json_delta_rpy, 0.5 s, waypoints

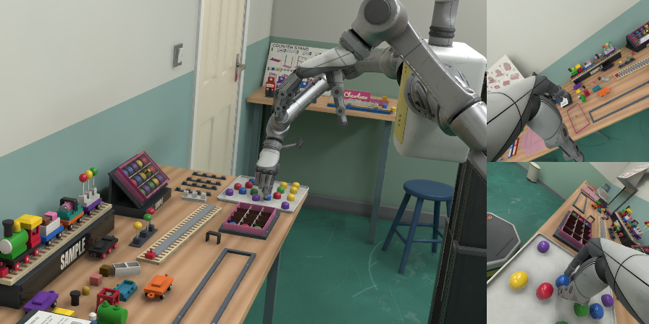R 485 -369 27, 0 0 -100, 19 98 0, 11, tips 15 31 135, 16 70 136, 7 47 80, -11 44 71. L 349 540 506, 0 0 -100, -100 0 0, 104, tips 9 10 133, 25 -112 135, 6 -113 135, -11 -113 131. Base. Camera 324 1904 802, 11 -95 -28, -99 -13 8

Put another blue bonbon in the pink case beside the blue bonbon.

{"right": {"position": {"x": -0.3, "y": 0.7, "z": 17.8}, "grip": 0.00, "thumb": {"thumb_x": 1.0, "thumb_y": 7.7, "thumb_z": -2.2}, "index": {"index_x": 1.0, "index_y": -7.3, "index_z": -2.3}, "middle": {"middle_x": -0.2, "middle_y": 0.2, "middle_z": -5.7}, "ring": {"ring_x": 0.0, "ring_y": 0.1, "ring_z": -5.3}}, "left": {"position": {"x": 0.2, "y": 0.0, "z": 0.0}, "rotation": {"roll": 0.0, "pitch": -0.1, "yaw": 0.0}}, "base": {"forward": 0.0, "left": 0.1, "turn_left": 0.0}}
